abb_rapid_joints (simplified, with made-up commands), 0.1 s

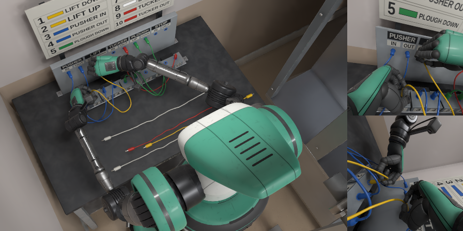R joints 55 2 -52 54 76 -29 -82, 654 128 145, 67 26 -70, -1 94 34, 0, tips 18 36 107, 19 53 108, 6 43 74, -10 40 66, -22 39 60. L joints 17 14 -2 86 46 -50 24, 595 170 82, 22 -71 -67, -96 -26 -3, 0, tips 18 -37 106, 19 -53 108, 6 -44 74, -10 -40 66, -21 -39 59. Torso joints 359. Base. Camera -141 326 1492, 31 -26 -91, -51 -86 7
T_ROB_R: MoveAbsJ [55.2,2.2,-51.5,54.0,76.4,-28.9,-81.9], v10, fine, tool0;
T_ROB_R: g_MoveTo 0.0;
T_ROB_R: Set_thumb [18.2,36.2,106.9];
T_ROB_R: Set_index [19.4,53.1,107.9];
T_ROB_R: Set_middle [6.1,43.2,73.6];
T_ROB_R: Set_ring [-10.1,40.4,66.2];
T_ROB_R: Set_little [-21.7,38.7,60.0];
T_ROB_L: MoveAbsJ [17.3,14.1,-2.1,86.5,45.8,-50.1,23.9], v10, fine, tool0;
T_ROB_L: g_MoveTo 0.0;
T_ROB_L: Set_thumb [17.7,-37.3,106.1];
T_ROB_L: Set_index [19.0,-53.2,108.0];
T_ROB_L: Set_middle [6.0,-43.6,73.9];
T_ROB_L: Set_ring [-9.6,-40.3,66.0];
T_ROB_L: Set_little [-21.3,-38.8,59.5];
Set_torso [359.3];
Set_base [0.0,0.0,0.0];

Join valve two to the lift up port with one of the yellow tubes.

T_ROB_R: MoveAbsJ [56.6,0.1,-50.0,49.1,79.6,-29.3,-86.8], v200, fine, tool0;
T_ROB_R: Set_thumb [19.7,51.1,97.3];
T_ROB_R: Set_index [21.8,39.7,98.3];
T_ROB_R: Set_middle [6.1,43.3,71.1];
T_ROB_R: Set_ring [-10.1,40.4,63.7];
T_ROB_R: Set_little [-20.7,39.7,58.0];
T_ROB_L: MoveAbsJ [17.7,13.9,-2.3,84.3,46.4,-49.0,22.6], v100, fine, tool0;
T_ROB_L: g_MoveTo 0.1;
T_ROB_L: Set_thumb [17.3,-38.9,106.2];
T_ROB_L: Set_index [19.5,-50.3,107.6];
T_ROB_L: Set_middle [5.8,-43.9,74.1];
T_ROB_L: Set_ring [-9.6,-40.3,66.2];
T_ROB_L: Set_little [-20.7,-38.6,59.3];
